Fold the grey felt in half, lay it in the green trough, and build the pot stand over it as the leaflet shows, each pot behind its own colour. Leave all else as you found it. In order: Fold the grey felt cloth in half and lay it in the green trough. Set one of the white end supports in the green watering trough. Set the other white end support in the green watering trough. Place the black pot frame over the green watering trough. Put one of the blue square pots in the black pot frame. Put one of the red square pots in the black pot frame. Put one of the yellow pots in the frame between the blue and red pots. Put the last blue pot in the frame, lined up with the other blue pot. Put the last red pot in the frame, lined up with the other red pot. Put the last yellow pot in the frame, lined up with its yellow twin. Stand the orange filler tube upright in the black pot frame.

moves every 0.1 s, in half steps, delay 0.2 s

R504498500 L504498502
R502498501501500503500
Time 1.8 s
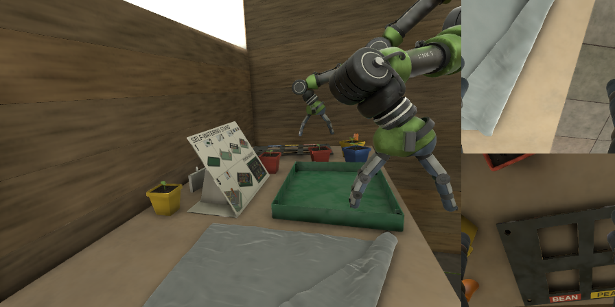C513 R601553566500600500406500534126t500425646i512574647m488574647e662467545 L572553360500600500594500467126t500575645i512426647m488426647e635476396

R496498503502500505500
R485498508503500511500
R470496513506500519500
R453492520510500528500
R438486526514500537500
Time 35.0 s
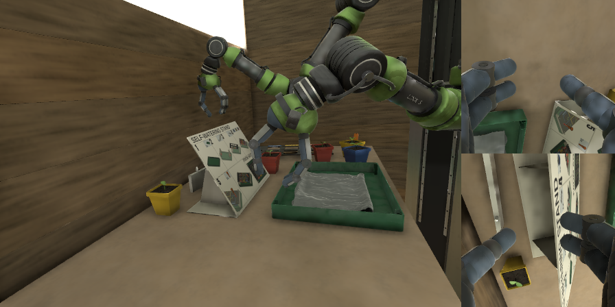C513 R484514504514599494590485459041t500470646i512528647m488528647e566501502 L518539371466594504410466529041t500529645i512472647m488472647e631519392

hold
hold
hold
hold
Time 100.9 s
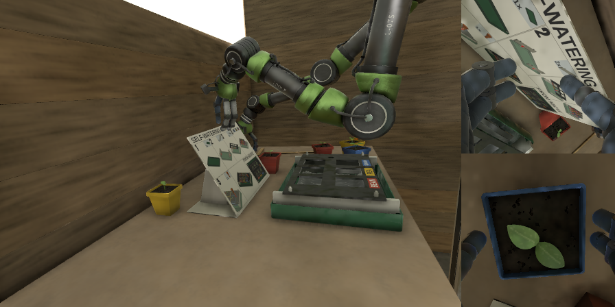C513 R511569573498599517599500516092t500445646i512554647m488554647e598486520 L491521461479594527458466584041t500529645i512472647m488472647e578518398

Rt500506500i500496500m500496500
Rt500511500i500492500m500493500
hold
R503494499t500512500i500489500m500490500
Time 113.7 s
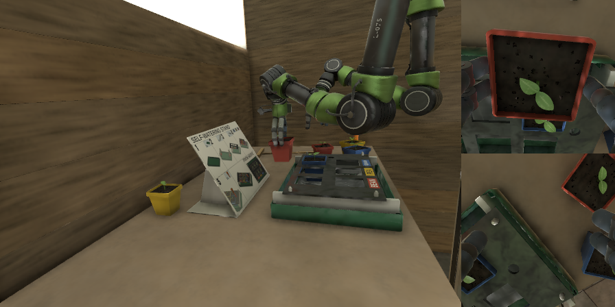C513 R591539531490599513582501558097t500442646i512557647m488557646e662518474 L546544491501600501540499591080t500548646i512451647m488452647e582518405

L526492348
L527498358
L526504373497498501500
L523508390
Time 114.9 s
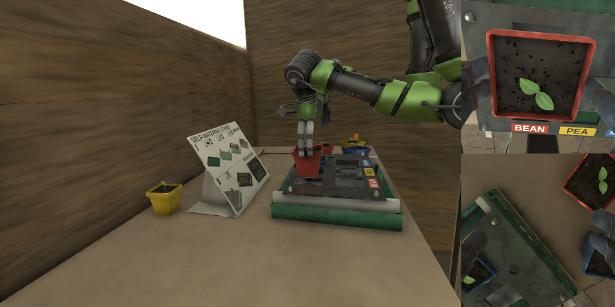C513 R591539531490599513582500558097t500442646i512557647m488557646e662518474 L554544439500600500538500592080t500548646i512451647m488452647e615514375

L501498498
L501500498
L501508498501500503500
L503522499
L504542497500500504500
L504560497500500504500
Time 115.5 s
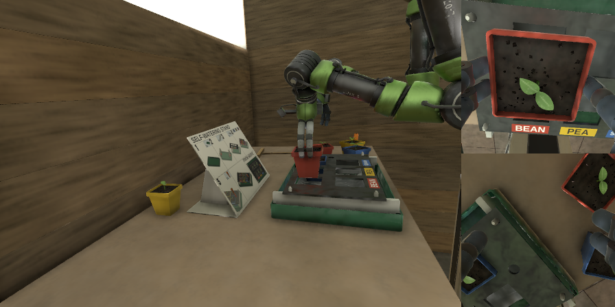C513 R591539531490599513582500558097t500442646i512557647m488557646e662518474 L554544439500600500538500592080t500548646i512451647m488452647e615514375

L501572498502500505500
L501576498
L501568498501502503500
L503556499
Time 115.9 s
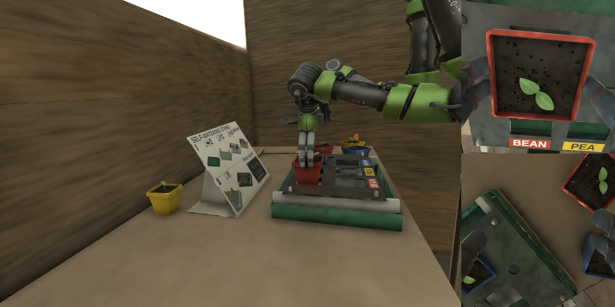C513 R591539531490599513582500558097t500442646i512557647m488557646e662518474 L555553439498600500538501592080t500548646i512451647m488452647e618512372

L503536499
L503522499
L501510498
hold
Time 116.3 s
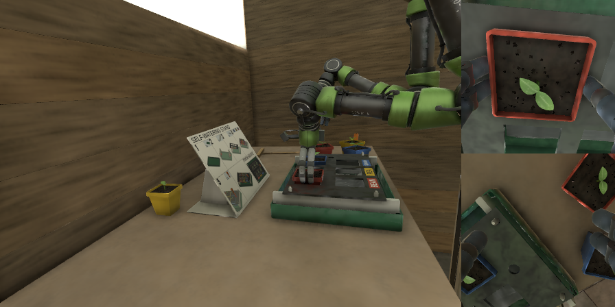C513 R591539531490599513582500558097t500442646i512557647m488557646e662518474 L555564439497600500539501592080t500548646i512451647m488452647e619512371

hold
Lt500492500i500507500m500508500
L500500500t500497500i500502500m500503500
L500498500t500501500i500499500m500499500
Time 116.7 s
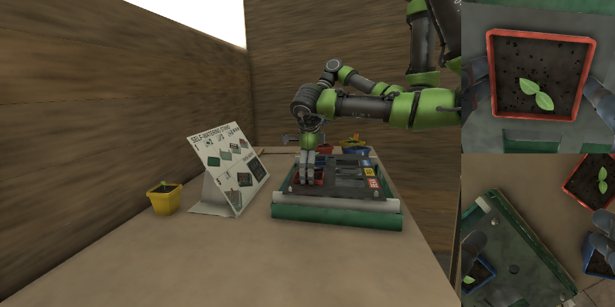C513 R591539531490599513582500558097t500442646i512557647m488557646e662518474 L555565439496600501539501592080t500548646i512451647m488452647e619511371

L501494498t500502500i500498500m500498500
L501480498t500503500i500497500m500497500
L498466499t500504500i500496500m500496500
L484450500502498501500t500507500i500494500m500494500
L462442502504496502500
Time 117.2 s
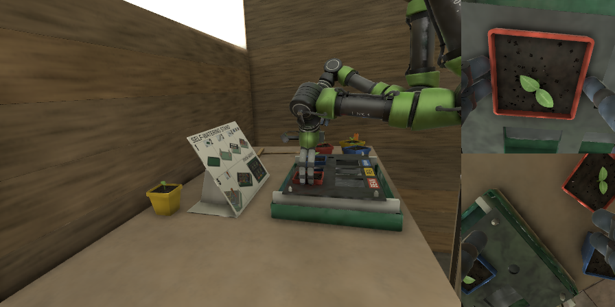C513 R591539531490599513582500558097t500442646i512557647m488557646e662518474 L554563439496600501539501592085t500551646i512449647m488449647e619512371

L434436505507494504500
L410430506509492505500
L387426507511492506500m500499500
L371422507511490506500
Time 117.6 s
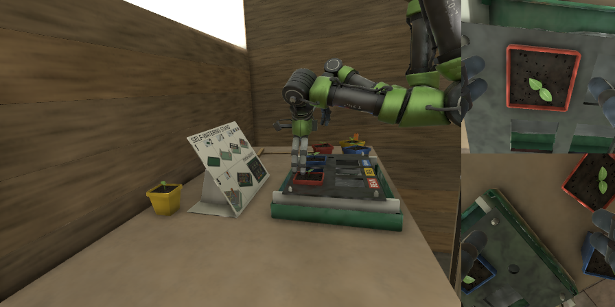C513 R591539531490599513582500558097t500442646i512557647m488557646e662518474 L547554440495600503537499593096t500557646i512444647m488444647e616513375

L361420509511490506500
L357422508509490505500
L354422509509492505500
L352424508510492507500
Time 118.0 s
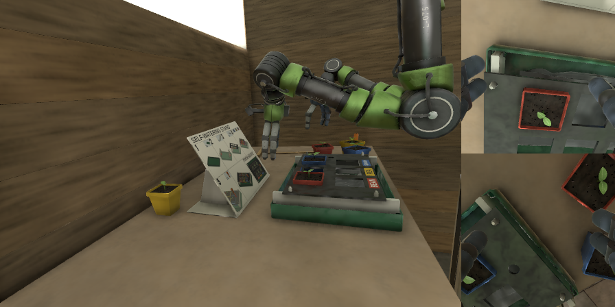C513 R591539531490599513582500558097t500442646i512557647m488557646e662518474 L525540441492599509532494595097t500557646i512444647m488444647e601518388

L352426508510492507500
L353428507508492507500
L350432507507494504500
L346442507505496503500
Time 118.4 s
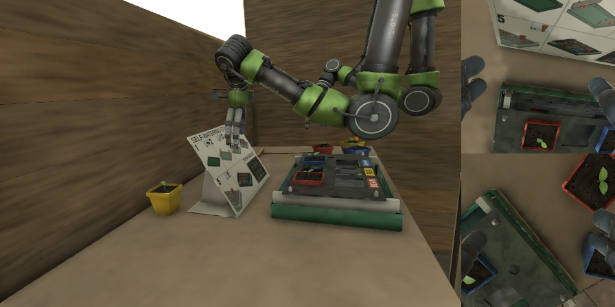C513 R591539531490599513582500558097t500442646i512557647m488557646e662518474 L499528443488598514527489596097t500557646i512444647m488443647e577518396

L340466506503498504500
L340496506500500504500
L353538507495504504500
L372576510493506505500
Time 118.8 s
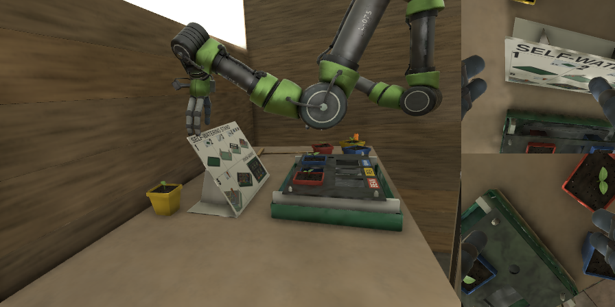C513 R591539531490599513582500558097t500442646i512557647m488557646e662518474 L472519444487598517525487596097t500557646i512444647m488443647e552510401

L398608511488506505500
L419622511487506507500
L442620510488508505500
L457610508490508506500
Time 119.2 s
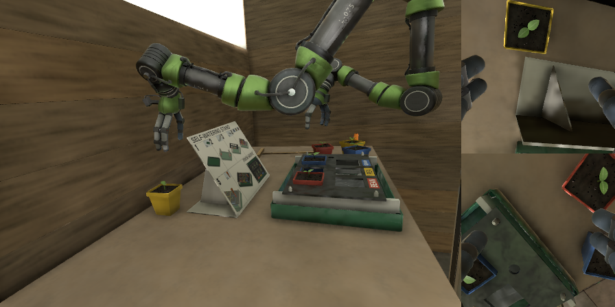C513 R591539531490599513582500558097t500442646i512557647m488557646e662518474 L450532445486598513528492596097t500557646i512444647m488443647e536501404

L469592506491506504500
L479572505494504503500
L487548502
L495528502498502504500
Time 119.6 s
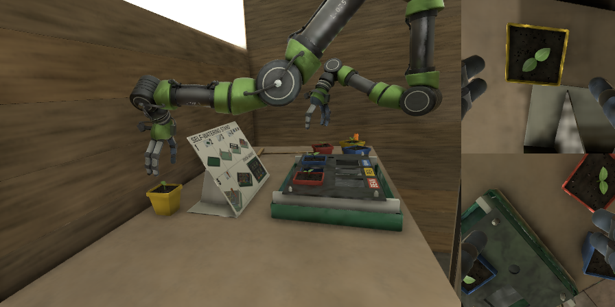C513 R591539531490599513582500558097t500442646i512557647m488557646e662518474 L442550447485599507532498595097t500557646i512444647m488443647e530496406

hold
L502504501499500502500
hold
hold
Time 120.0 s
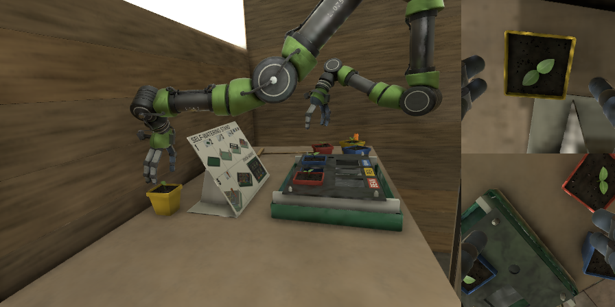C513 R591539531490599513582500558097t500442646i512557647m488557646e662518474 L440555447483598506533500594097t500557646i512444647m488443647e528494407

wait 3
L504496500
hold
L504496502
hold
hold
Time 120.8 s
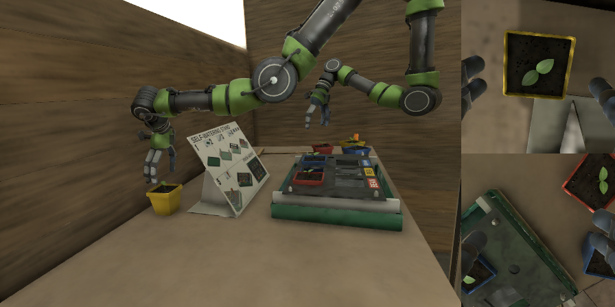C513 R591539531490599513582500558097t500442646i512557647m488557646e662518474 L440555447483598506533500594097t500557646i512444647m488443647e528494407

hold
L503506499
L503518499
L504536497
L503550499500502500500
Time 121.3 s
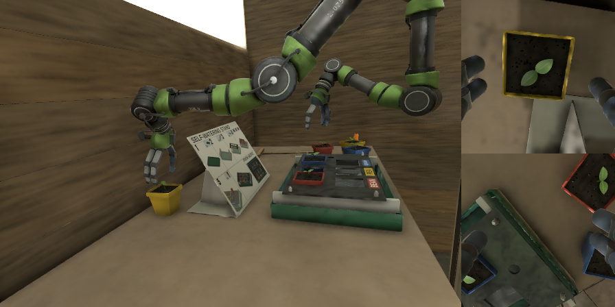C513 R591539531490599513582500558097t500442646i512557647m488557646e662518474 L440556447483598506533500594097t500557646i512444647m488443647e528494407

L503554499
L503550499
L503536499
L503522499
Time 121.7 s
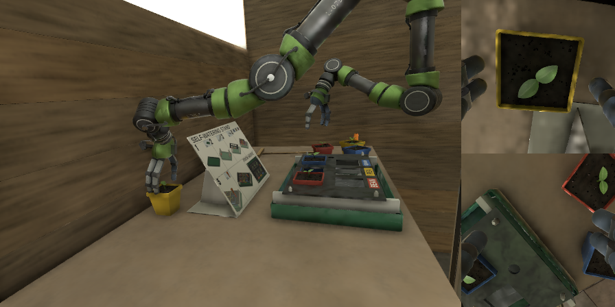C513 R591539531490599513582500558097t500442646i512557647m488557646e662518474 L440564447484599506534500594097t500557646i512444647m488443647e526492408

hold
L503502499
hold
hold
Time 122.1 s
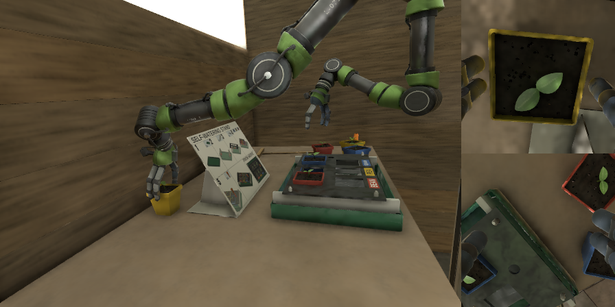C513 R591539531490599513582500558097t500442646i512557647m488557646e662518474 L440569447484598506534500594097t500557646i512444647m488443647e525491408

hold
Lt500492500i500507500m500508500
L504496500t500489500i500511500m500511500
L504494500t500490500m500511500
Lt500497500i500502500m500502500
L502492501t500494500i500503500m500504500
